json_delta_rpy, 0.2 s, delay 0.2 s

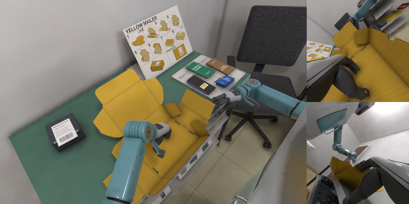R 384 -252 849, 27 77 -57, 15 56 82, 89, tips 15 -6 125, 21 98 126, 4 99 125. L 457 2 818, 0 3 -100, -19 98 2, 60, tips 15 -10 124, 21 -84 125, 4 -84 125. Base. Camera 181 268 1471, 52 -45 -73, -70 -71 -6

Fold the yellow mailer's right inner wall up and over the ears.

{"right": {"position": {"x": 18.2, "y": 35.9, "z": 14.3}, "rotation": {"roll": -5.5, "pitch": 2.2, "yaw": 6.0}, "grip": 0.94}, "left": {"grip": 0.63}}
